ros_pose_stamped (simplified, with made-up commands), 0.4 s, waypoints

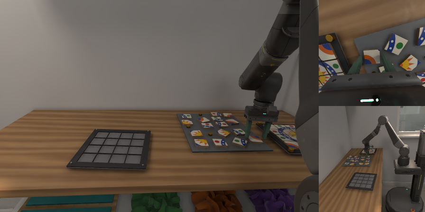R 544 -175 34, -1 0 -100, 18 98 -1, 57. Base. Camera -71 276 387, 94 -7 -34, -6 -100 3
pose: {position: {x: 0.5444, y: -0.1748, z: 0.0344}, orientation: {x: -0.090, y: -0.996, z: 0.002, w: 0.003}}
gripper: {position: 0.0572}
base: {forward: 0.0000, left: 0.0000, turn_left: 0.000}

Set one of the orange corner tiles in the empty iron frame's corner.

pose: {position: {x: 0.5437, y: -0.1746, z: 0.0288}, orientation: {x: -0.088, y: -0.996, z: -0.001, w: 0.002}}
base: {forward: 0.0003, left: -0.0003, turn_left: 0.000}
